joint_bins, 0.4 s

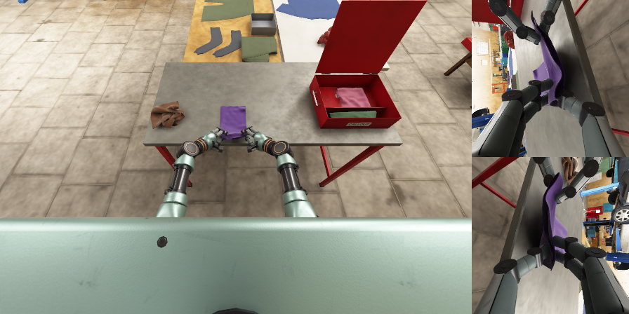R joints 6 -7 73 53 -40 -65, 592 -45 933, 66 59 -46, 44 19 88, 0, tips 0 -7 143, 12 10 146, -12 8 146. L joints 4 -7 76 47 -39 -62, 594 60 934, 69 -53 -49, -44 23 -87, 0, tips 0 9 147, 12 -4 147, -12 -3 147. Torso joints 896. Base. Head 0 63. Camera 116 0 1637, 45 0 -89, 0 -100 0

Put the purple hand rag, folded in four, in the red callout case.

136 129 151 118 99 178 0 128 128 128 128 128 128 128 128 128 132 125 163 90 97 190 0 128 128 128 128 128 128 128 128 128 128 128 128 128 128 128
